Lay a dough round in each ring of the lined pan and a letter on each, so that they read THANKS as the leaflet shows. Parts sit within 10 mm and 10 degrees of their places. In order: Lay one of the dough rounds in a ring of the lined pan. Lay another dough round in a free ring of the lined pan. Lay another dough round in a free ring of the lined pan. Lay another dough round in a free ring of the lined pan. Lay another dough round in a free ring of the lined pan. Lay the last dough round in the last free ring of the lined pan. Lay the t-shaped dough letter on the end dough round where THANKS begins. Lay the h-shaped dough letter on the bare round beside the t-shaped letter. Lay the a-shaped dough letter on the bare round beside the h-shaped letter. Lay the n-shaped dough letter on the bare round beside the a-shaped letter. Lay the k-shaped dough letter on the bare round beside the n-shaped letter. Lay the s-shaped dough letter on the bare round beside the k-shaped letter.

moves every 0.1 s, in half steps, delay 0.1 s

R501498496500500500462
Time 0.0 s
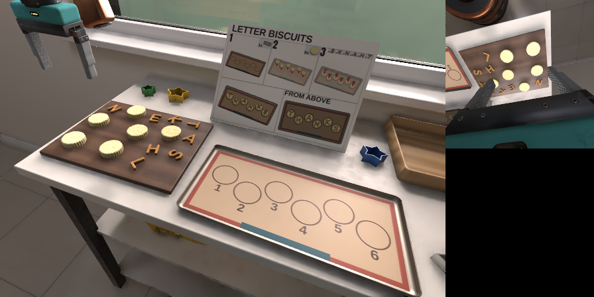C540 R418556378500600500405500532110

R511504499500498500500
R526512504500494500500
R547524509500486500500
R566534515500480500500
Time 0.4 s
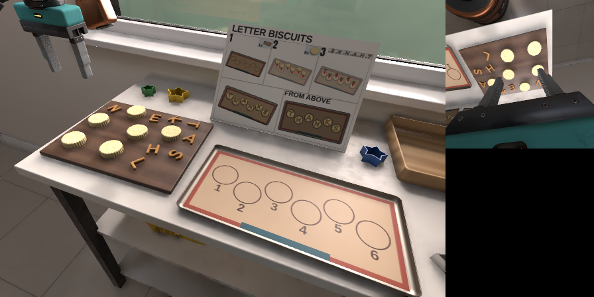C540 R420557378500600500405500531072

R586546520500476500500
R598556522502474501500
R608564525502474501500
R610570525502472501500
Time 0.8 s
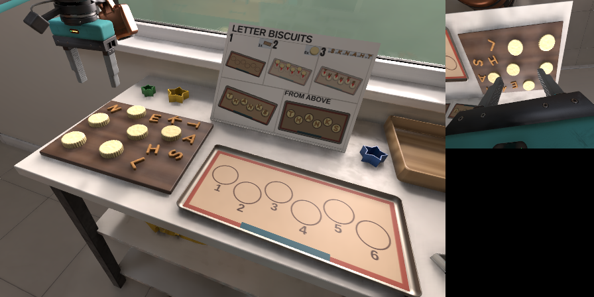C540 R433565382500600500402500518072

R610574525500472500500
R610578525501472498500
R606580524501474498500
R600584522501474498500
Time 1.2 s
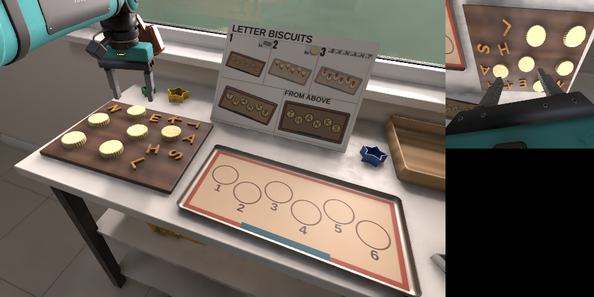C540 R450576386499600500400499503072

R586584520500472500500
R571580515500472500500
R554568509501474498500
R538556506503480499500
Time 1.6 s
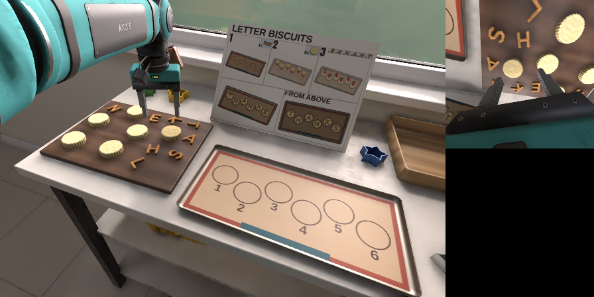C540 R463590389499600499401499489072

R524540504503486499500
R512522502
hold
hold
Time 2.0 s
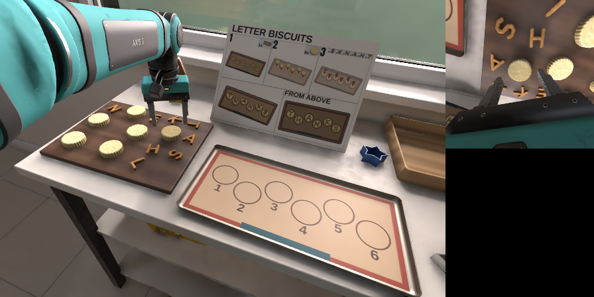C540 R467596390500600500402500481072

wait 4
R501496496
hold
hold
hold
R499500497
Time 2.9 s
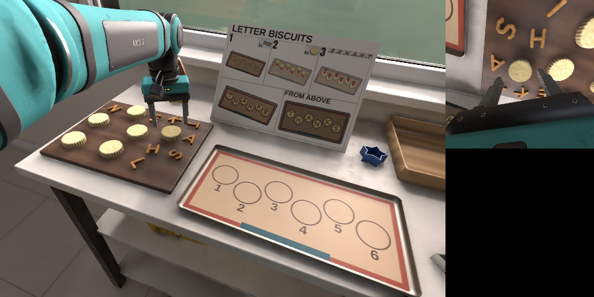C540 R467596390500600500402500481072

R499522497
R498544499
R498554499
R498546499
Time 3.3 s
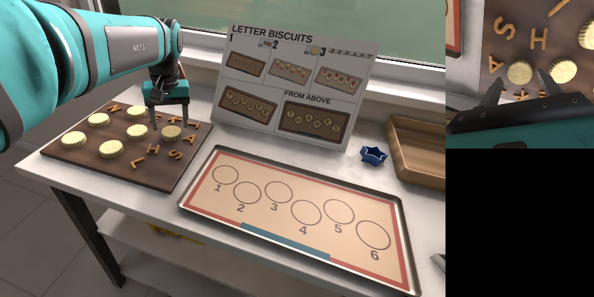C540 R467600390500600500402500481072

R499528497
R499512497500500500500
hold
R501500498500500500481
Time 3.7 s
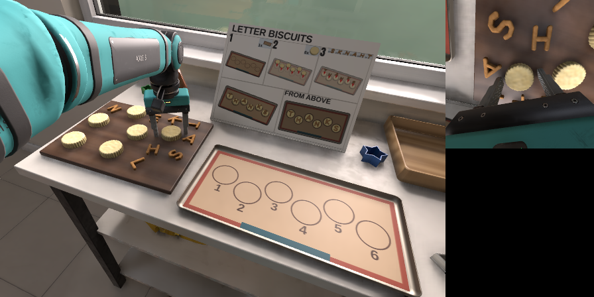C540 R467605390500600500402500481072

hold
hold
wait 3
R501478498
R503458497
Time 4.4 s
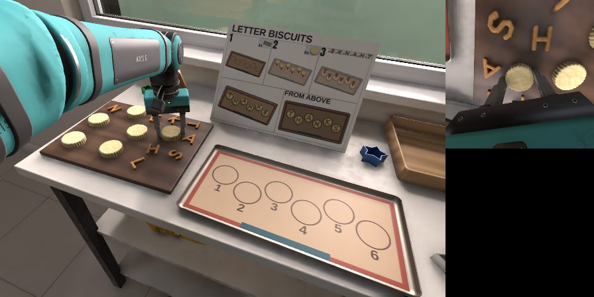C540 R467605390500600500402500481056

R513438487
R522430478
R531438470
R533454471
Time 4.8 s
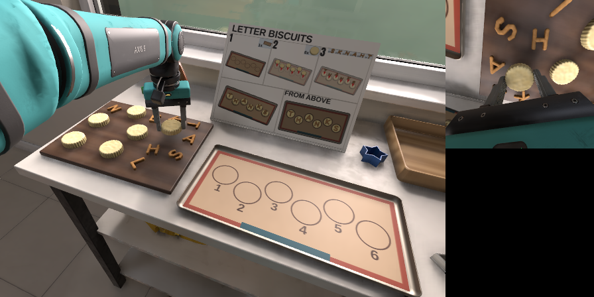C540 R468598389500600500402500481056

R525472476
hold
hold
hold
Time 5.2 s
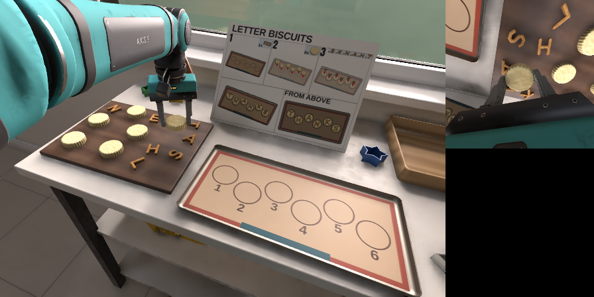C540 R472593385500600500402500481056

hold
R515490486
R530484472
R554480450
R572480435
